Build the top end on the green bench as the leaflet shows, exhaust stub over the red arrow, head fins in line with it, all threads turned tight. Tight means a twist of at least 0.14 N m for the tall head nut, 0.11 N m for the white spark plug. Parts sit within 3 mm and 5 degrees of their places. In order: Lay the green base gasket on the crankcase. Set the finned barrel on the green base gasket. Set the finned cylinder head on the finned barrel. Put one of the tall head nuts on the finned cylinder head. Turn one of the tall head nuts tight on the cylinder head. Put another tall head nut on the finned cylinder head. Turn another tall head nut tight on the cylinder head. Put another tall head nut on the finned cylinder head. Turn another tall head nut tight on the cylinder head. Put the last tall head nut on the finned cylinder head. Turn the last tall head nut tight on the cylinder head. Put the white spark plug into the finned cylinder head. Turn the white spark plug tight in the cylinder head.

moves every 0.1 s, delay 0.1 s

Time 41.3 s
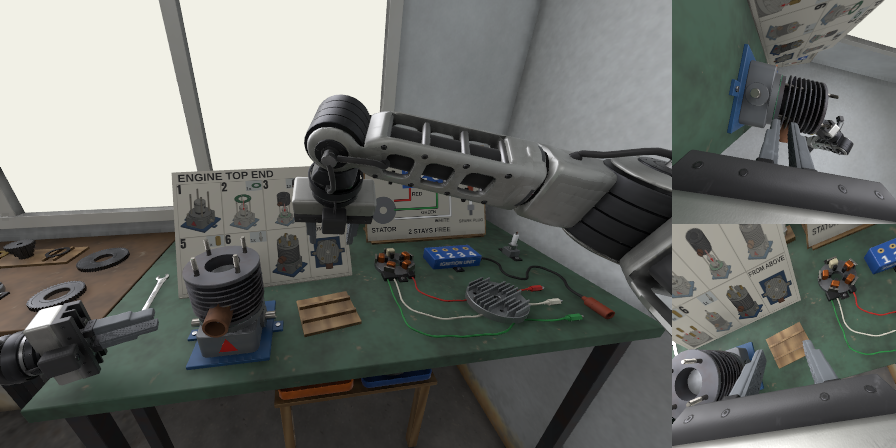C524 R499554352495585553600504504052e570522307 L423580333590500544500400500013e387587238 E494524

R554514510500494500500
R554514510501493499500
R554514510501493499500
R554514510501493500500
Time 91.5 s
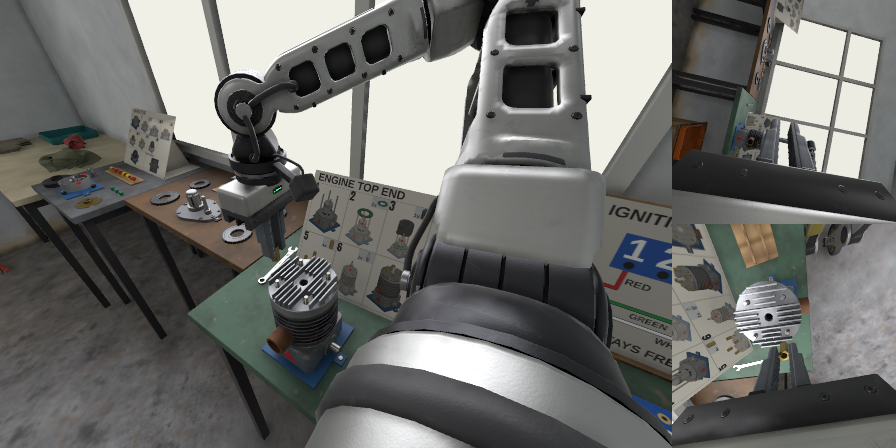C534 R473568330500600501452501412014e541488334 L369576229516500599500400500013e425583145 E440534

R501508500
R500503500
hold
hold
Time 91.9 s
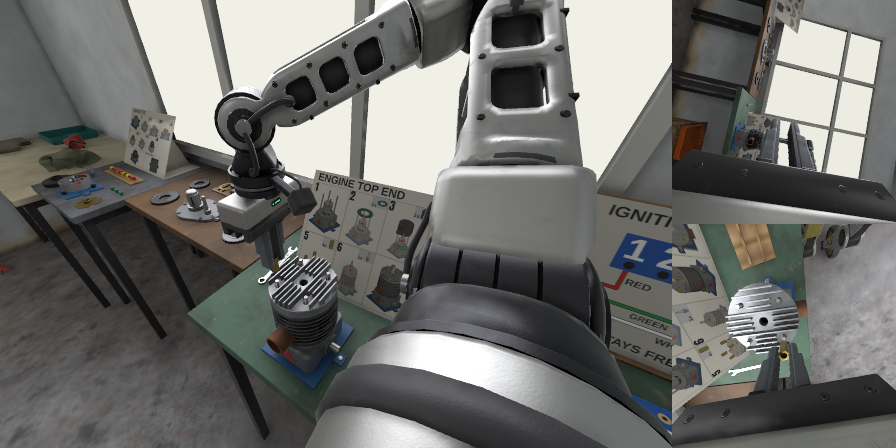C534 R473571329500600500452500412014e539489335 L369576229516500599500400500013e425583145 E440534

hold
R501502500
R500505500
R500506500
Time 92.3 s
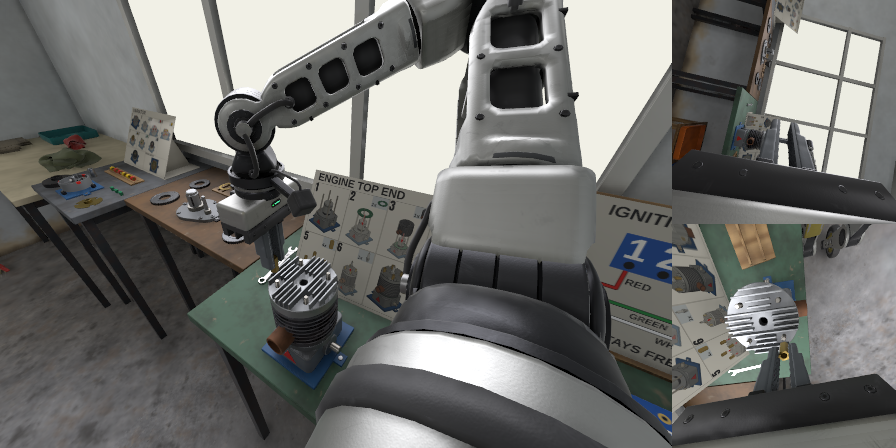C534 R473572329500600500452500412014e539489335 L369576229516500599500400500013e425583145 E440534

R500506501
R500506500
R500506500499500500500
R500505500
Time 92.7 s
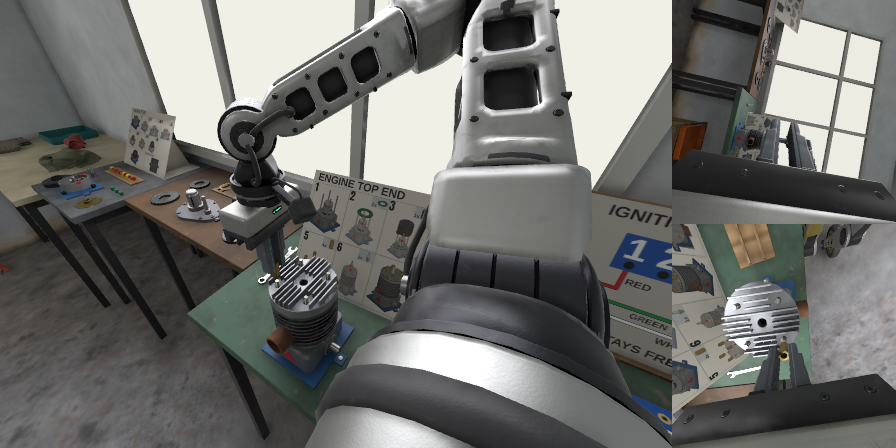C534 R473575329500600500452500412014e538489336 L369576229516500599500400500013e425583145 E440534

R500505501
R500506500
R500506500
R500506500
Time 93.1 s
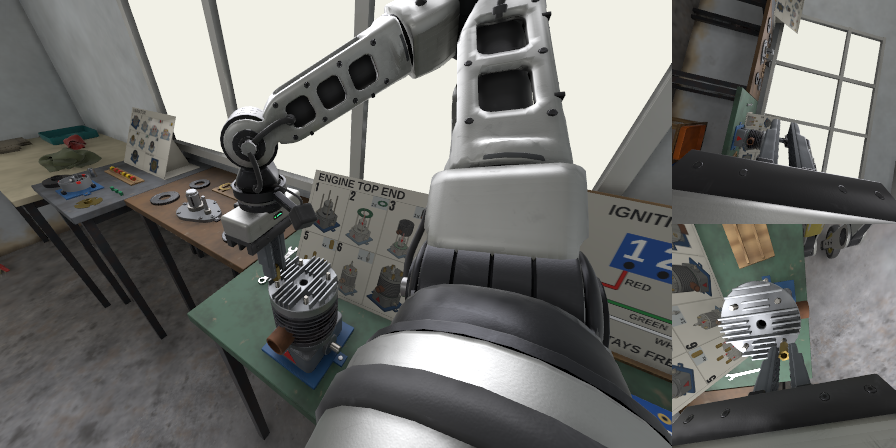C534 R473577329500600499452500412014e537490337 L369576229516500599500400500013e425583145 E440534

R500506500
R501506500
R500505500
R500505500
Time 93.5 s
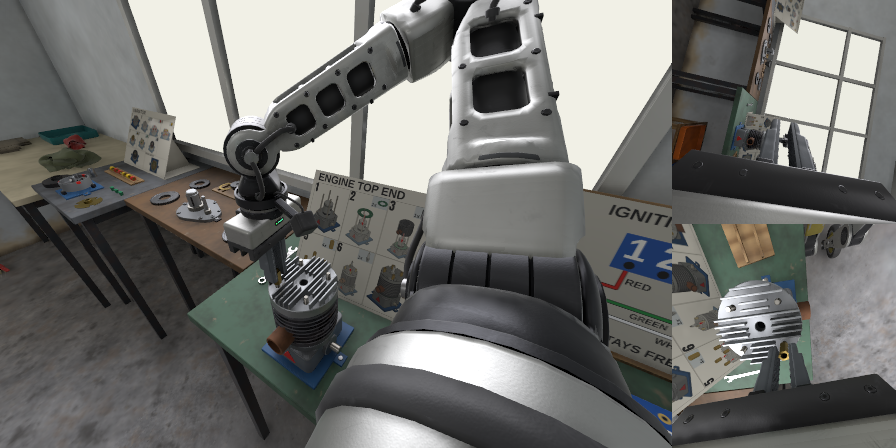C534 R473580329500600500452500412014e536491338 L369576229516500599500400500013e425583145 E440534

R500506500
R500500500
hold
hold
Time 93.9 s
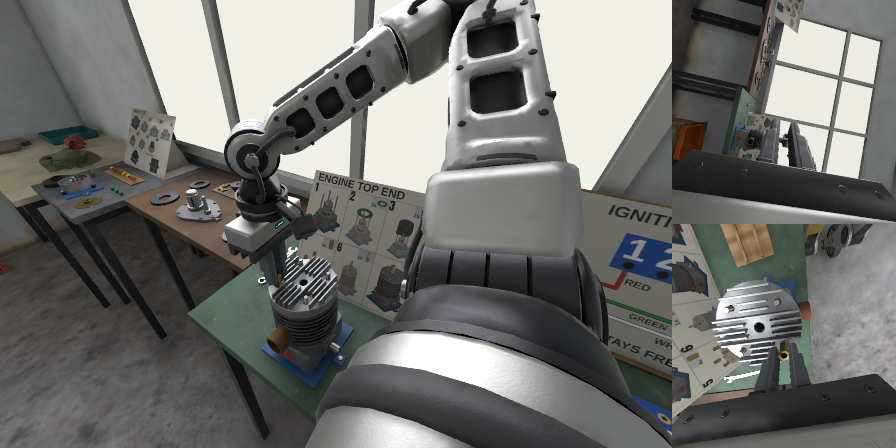C534 R473580329500600500452500412014e535491338 L369576229516500599500400500013e425583145 E440534

hold
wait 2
R500500501500523500500
R499500501500545500500
R499500501500555499500e494490494
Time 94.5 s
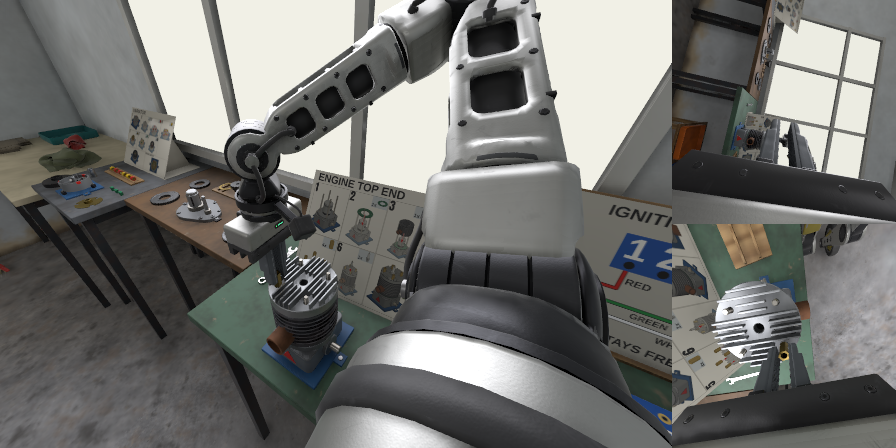C534 R473580329500600500441500419014e535490337 L369576229516500599500400500013e425583145 E440534

R500500501500556500500e496494496
R500500501500555500500e499498498
R500500501500555500500e500500500
R500500501500556500500e500501500
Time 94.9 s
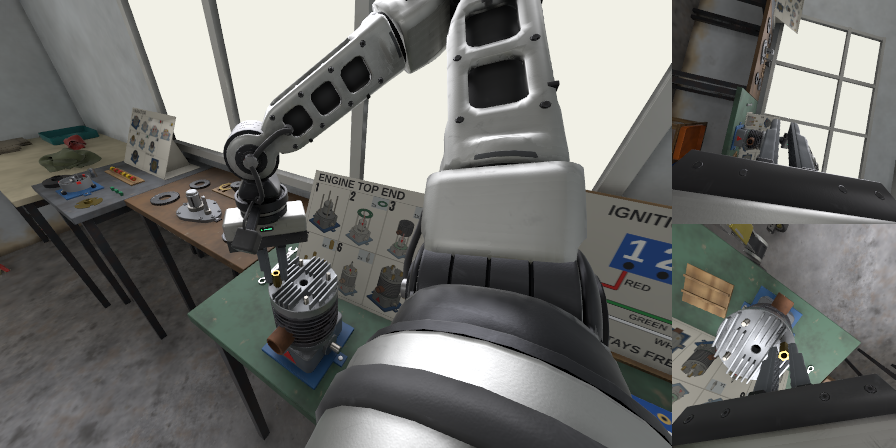C534 R473580329500600499401500486014e533487336 L369576229516500599500400500013e425583145 E440534

R500500501500556500500e500501501
R500500501500555499500e501502501
R500500501500555499500e499499499
R500500501500555500500e500500500
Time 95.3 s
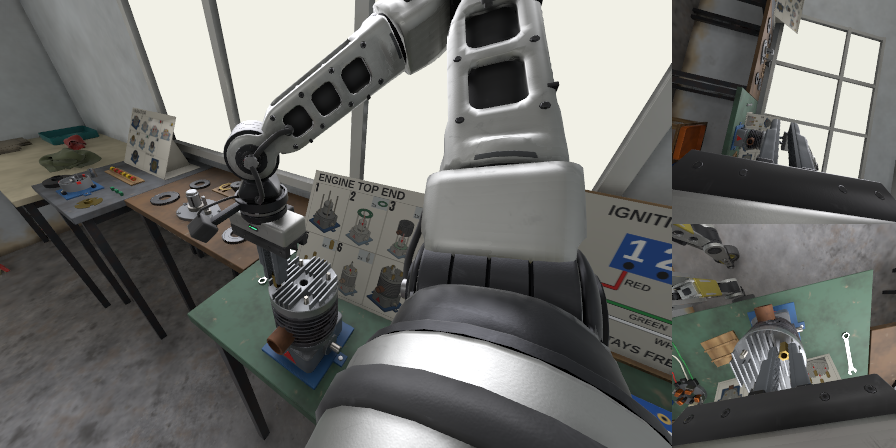C534 R472580329500600499422500563014e533487336 L369576229516500599500400500013e425583145 E440534

R500500501500555500500e499498499
R500499501500556499500e499499500
R500499501500556499500e501503502
R500499501500555500500e501501500
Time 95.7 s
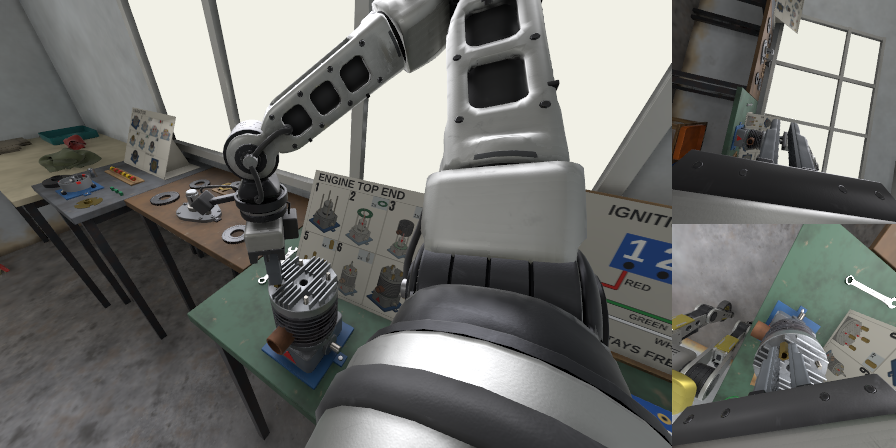C534 R472581329500600499492501600014e533487336 L369576229516500599500400500013e425583145 E440534

R500499500500555500500e500499499
R500499500500556499500e500500500
R500499500500556499500e499499499
R500499500500555500500e500500500
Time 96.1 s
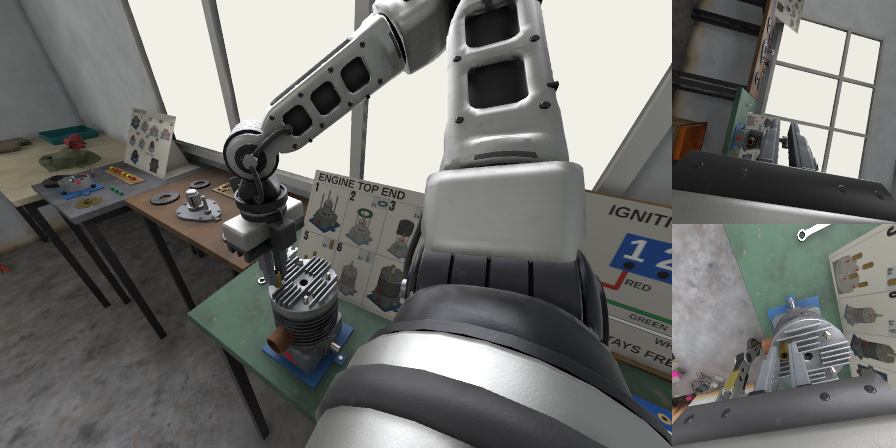C534 R472580329500600499567500574014e533487336 L369576229516500599500400500013e425583145 E440534

R500499500500555500500e500498499
R500499500500555500500e500499499
R500499500500556499500e501502501
R500499500500556499500e500501501
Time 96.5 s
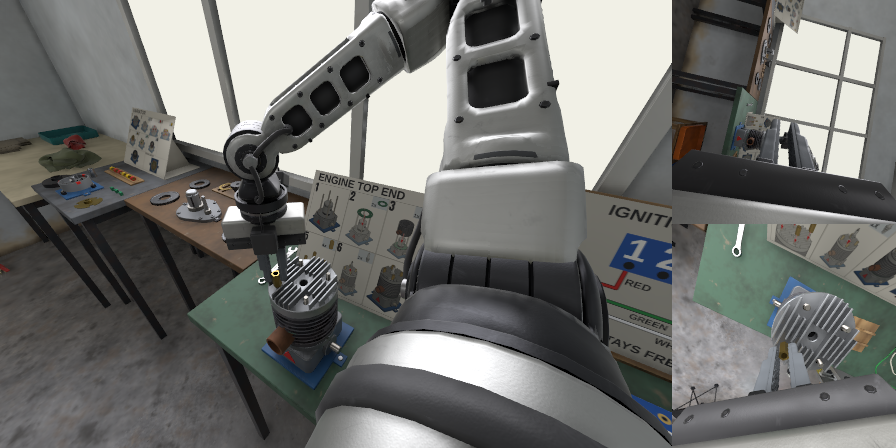C534 R472581329500600500600500502014e533487335 L369576229516500599500400500013e425583145 E440534

R500499500500555500500e500499499
R500499500500555500500e496493495
R500499500500552500510
R500499500500533500508
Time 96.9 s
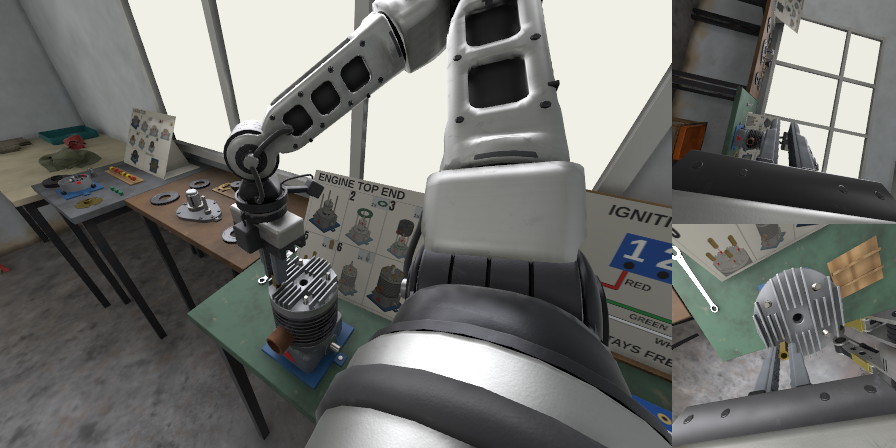C534 R473581329500600499570500429014e533486335 L369576229516500599500400500013e425583145 E440534

R500499500500512499500
R500500500500502499500
R500501500
hold
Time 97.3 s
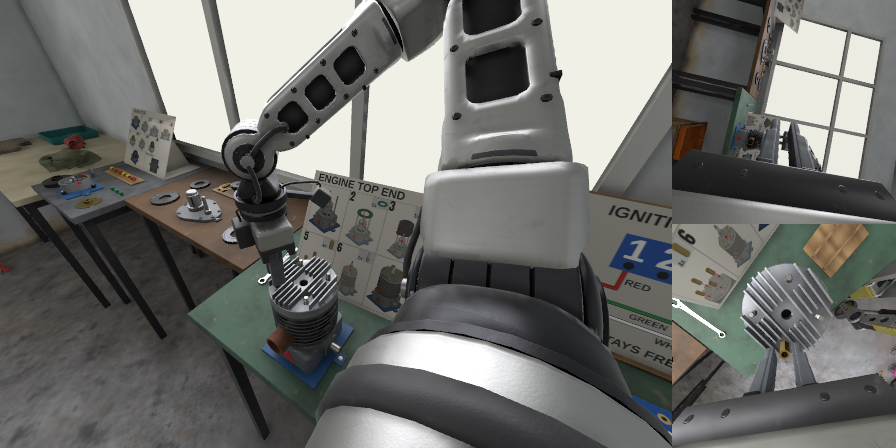C534 R472580329500600500546500411022e531483333 L369577229516500599500400500013e425583145 E440534

hold
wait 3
R501500499
hold
hold
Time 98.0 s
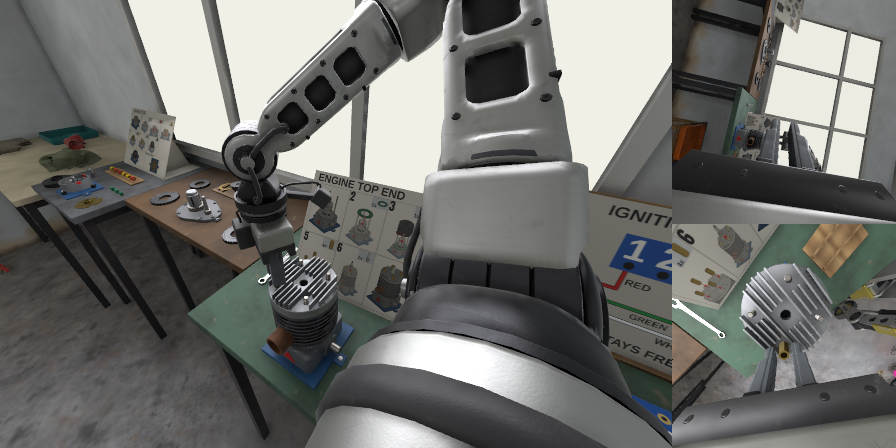C534 R473581329500600500546500411022e531483333 L369577229516500599500400500013e425583145 E440534

hold
R500500500500478500500
R500500500500456500500
R500500500500447500500
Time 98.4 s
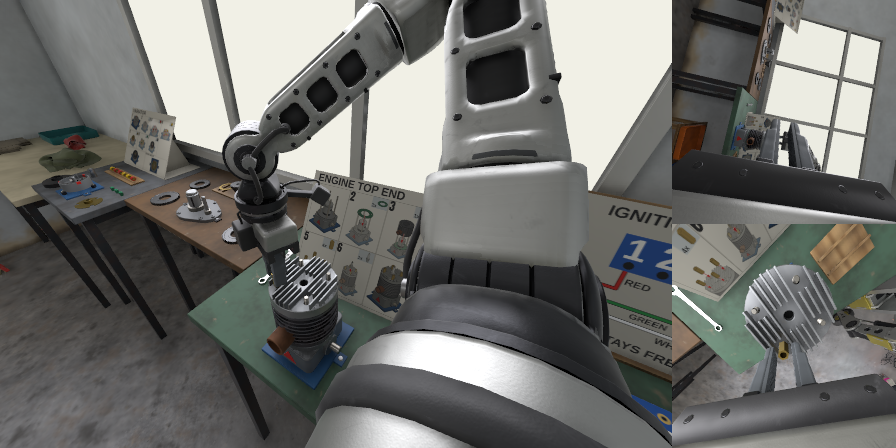C534 R473581329500600500564500423022e532484334 L369577229516500599500400500013e425583145 E440534

R500500500500446500500
R500500500500446500500e511520512
R500500500500446501500
R500500501500446501500
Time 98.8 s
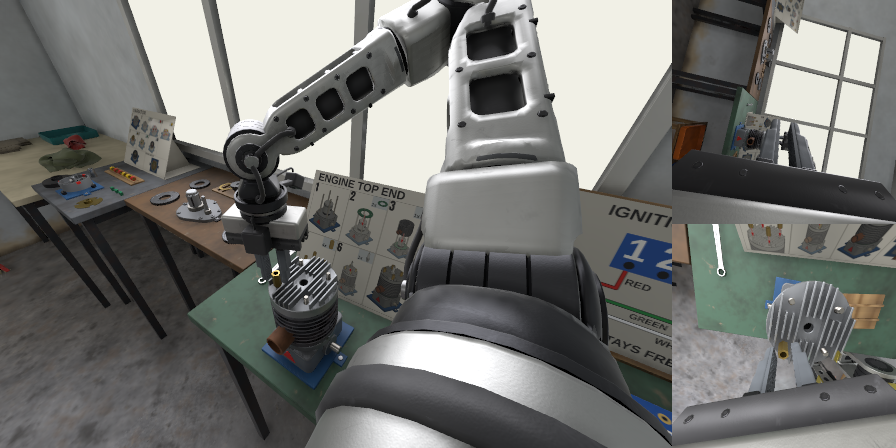C534 R473580329500600500600500491022e536491339 L369576229516500599500400500013e425583145 E440534

R500500500500446500500
R500500500500447500500
R500500500500446500500
R500500500500446500500
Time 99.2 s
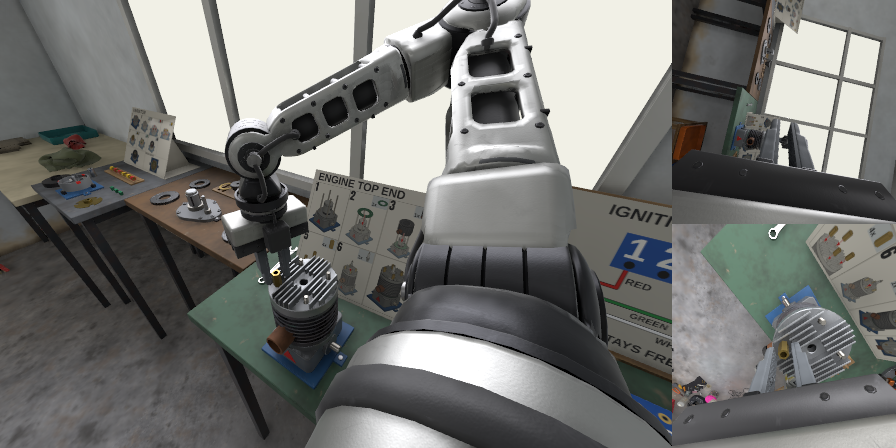C534 R473580329500600500576500565022e538498342 L369576229516500599500400500013e425583145 E440534

R500500500500446500500
R500500500500446500500
R500500500500446500500
R500500500500447500500
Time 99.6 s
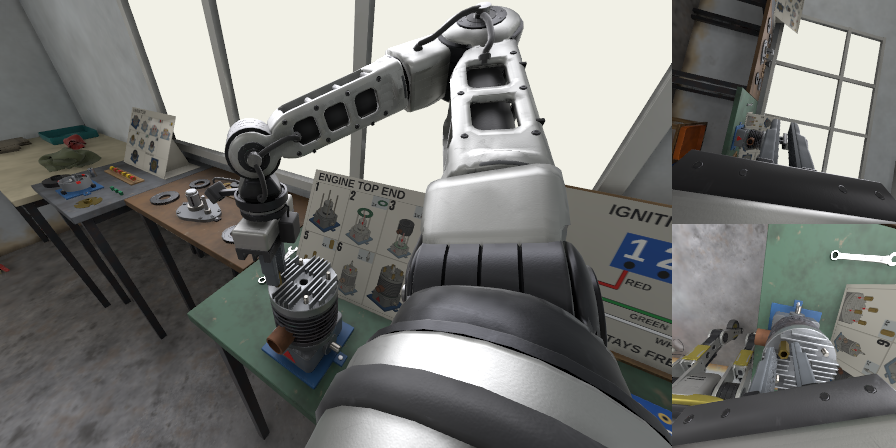C534 R473580329500600500507500600022e539502344 L369576229516500599500400500013e425583145 E440534

R500501500500447500500
R500500500500446500500
R500500500500446500500
R500500500500446500500
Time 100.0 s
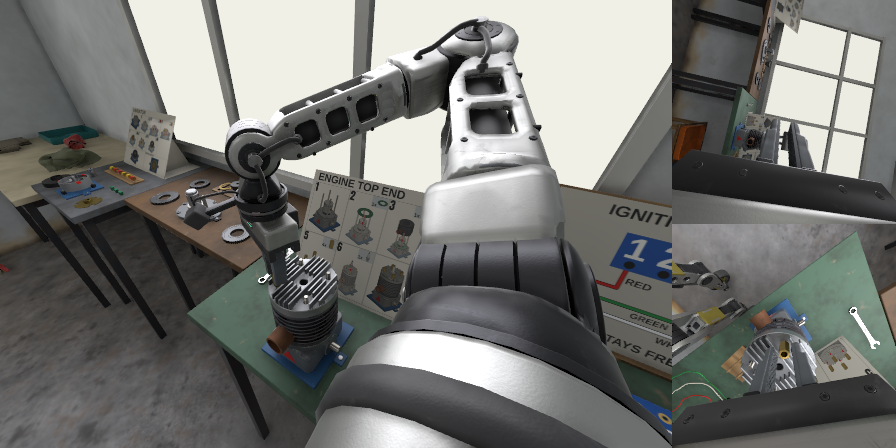C534 R473580329500600500434500575022e540505345 L369576229516500599500400500013e425583145 E440534

R500500500499446500500e502510504
R500500500499446500500
R500500500500446500500
R500500500500446500500
